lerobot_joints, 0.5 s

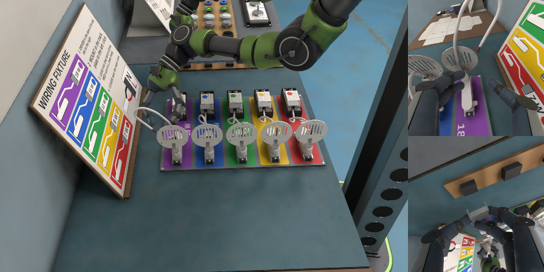R joints 17 18 65 -140 62 -11, 588 -234 69, -13 60 -79, -98 4 19, 13, tips 0 -15 142, 12 27 147, -12 3 140. L joints -28 21 60 122 73 14, 572 172 117, -10 84 -54, 98 -2 -21, 40, tips 0 29 145, 12 -27 146, -12 -28 146. Torso joints 743. Base. Camera 339 898 764, 12 -72 -69, -99 -14 -3
{"right_j1.pos": 17.2, "right_j2.pos": 18.1, "right_j3.pos": 64.9, "right_j4.pos": -139.7, "right_j5.pos": 62.4, "right_j6.pos": -11.0, "right_grip.pos": 10, "right_thumb_x.pos": 0.0, "right_thumb_y.pos": -15.2, "right_thumb_z.pos": 142.3, "right_index_x.pos": 11.5, "right_index_y.pos": 27.1, "right_index_z.pos": 147.0, "right_middle_x.pos": -11.5, "right_middle_y.pos": 3.1, "right_middle_z.pos": 139.7, "left_j1.pos": -27.7, "left_j2.pos": 20.7, "left_j3.pos": 59.8, "left_j4.pos": 122.1, "left_j5.pos": 73.4, "left_j6.pos": 13.5, "left_grip.pos": 31, "left_thumb_x.pos": 0.0, "left_thumb_y.pos": 29.2, "left_thumb_z.pos": 145.2, "left_index_x.pos": 11.5, "left_index_y.pos": -27.2, "left_index_z.pos": 146.0, "left_middle_x.pos": -11.5, "left_middle_y.pos": -27.7, "left_middle_z.pos": 146.0, "t1.pos": 742.9, "forward.pos": 0.0, "left.pos": 0.0, "turn_left.pos": 0.0}

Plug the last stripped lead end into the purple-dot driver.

{"right_j1.pos": 3.6, "right_j2.pos": 11.5, "right_j3.pos": 82.4, "right_j4.pos": -148.3, "right_j5.pos": 63.8, "right_j6.pos": 8.5, "right_grip.pos": 0, "right_thumb_x.pos": 0.0, "right_thumb_y.pos": 5.6, "right_thumb_z.pos": 132.8, "right_index_x.pos": 11.5, "right_index_y.pos": -8.2, "right_index_z.pos": 133.2, "right_middle_x.pos": -11.5, "right_middle_y.pos": -0.5, "right_middle_z.pos": 139.1, "left_j1.pos": -26.2, "left_j2.pos": 25.4, "left_j3.pos": 52.5, "left_j4.pos": 119.1, "left_j5.pos": 76.7, "left_j6.pos": -14.1, "left_grip.pos": 32, "left_thumb_x.pos": 0.0, "left_thumb_y.pos": 29.7, "left_thumb_z.pos": 145.2, "left_index_x.pos": 11.5, "left_index_y.pos": -27.3, "left_index_z.pos": 145.9, "left_middle_x.pos": -11.5, "left_middle_y.pos": -27.8, "left_middle_z.pos": 146.0, "t1.pos": 742.9, "forward.pos": 0.0, "left.pos": 0.0, "turn_left.pos": 0.0}
